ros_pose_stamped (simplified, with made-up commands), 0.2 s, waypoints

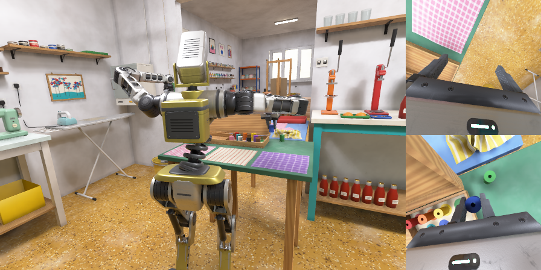R 563 -370 108, 40 -16 -90, -37 -93 0, 30. L 413 280 243, 0 0 -100, 0 100 0, 110. Base. Camera -854 -284 399, 94 26 -23, 26 -97 -5
right_pose: {position: {x: 0.5629, y: -0.3699, z: 0.1080}, orientation: {x: 0.958, y: -0.185, z: 0.215, w: 0.041}}
right_gripper: {position: 0.0302}
left_pose: {position: {x: 0.4130, y: 0.2802, z: 0.2430}, orientation: {x: -0.001, y: 1.000, z: 0.000, w: 0.000}}
left_gripper: {position: 0.1100}
base: {forward: 0.0000, left: 0.0000, turn_left: 0.000}

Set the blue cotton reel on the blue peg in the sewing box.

right_pose: {position: {x: 0.5551, y: -0.2890, z: 0.1084}, orientation: {x: 0.965, y: -0.150, z: 0.213, w: 0.034}}
right_gripper: {position: 0.0262}
left_pose: {position: {x: 0.4129, y: 0.2802, z: 0.2430}, orientation: {x: 0.000, y: 1.000, z: 0.000, w: 0.000}}
base: {forward: -0.0001, left: 0.0000, turn_left: 0.000}
